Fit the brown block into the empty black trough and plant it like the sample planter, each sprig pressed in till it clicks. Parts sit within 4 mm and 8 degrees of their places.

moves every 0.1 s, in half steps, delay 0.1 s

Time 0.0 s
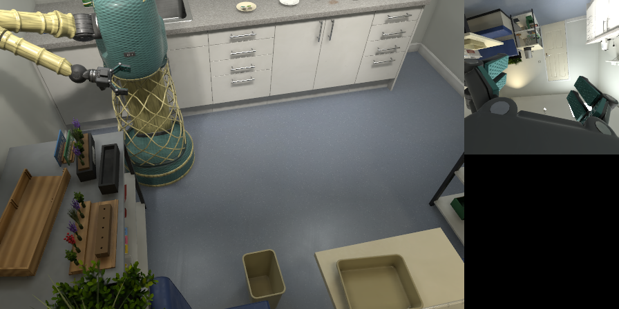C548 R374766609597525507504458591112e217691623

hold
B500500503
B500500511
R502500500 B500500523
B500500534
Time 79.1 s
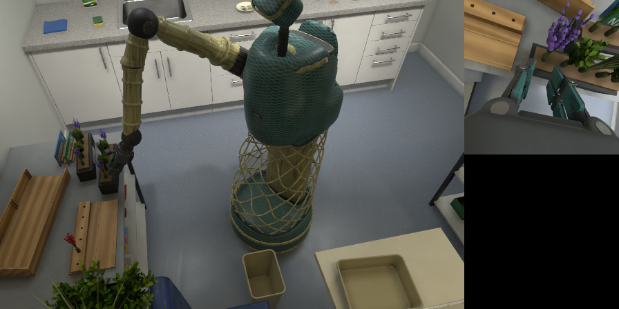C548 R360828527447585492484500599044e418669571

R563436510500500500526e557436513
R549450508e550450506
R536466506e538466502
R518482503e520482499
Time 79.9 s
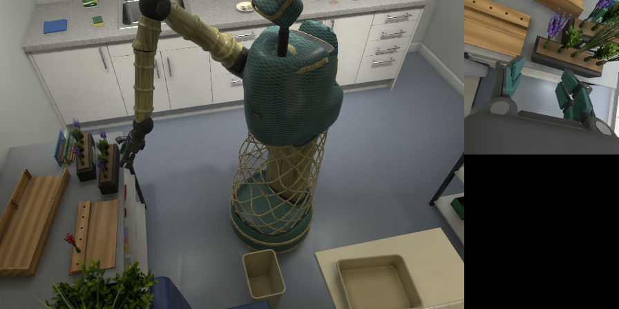C548 R372816529448585492484500599070e429657574

hold
hold
hold
hold
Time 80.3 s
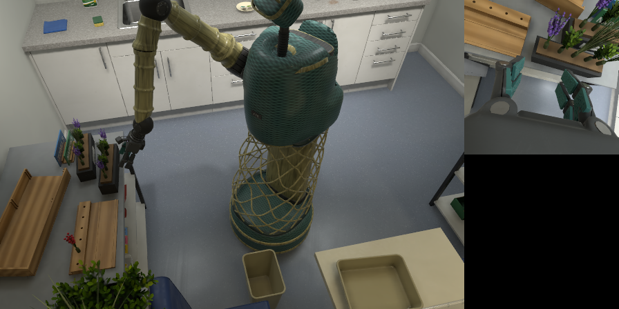C548 R372816529448585492484500599070e429657574

hold
hold
hold
hold
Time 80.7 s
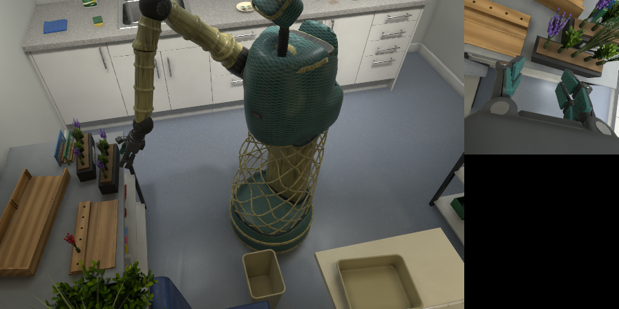C548 R372816529448585492484500599070e429657574

done
